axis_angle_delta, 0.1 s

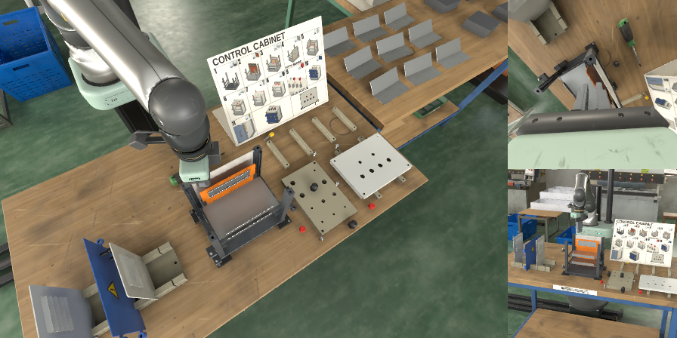R 670 100 253, 0 0 -100, -91 42 0, 14. Base. Camera 933 60 750, -40 26 -88, 52 86 2

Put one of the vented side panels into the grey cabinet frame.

position: 1.2 -5.0 0.1; rotation: -0.03 0.02 -1.00 13.5
base: 0.0 0.0 0.0
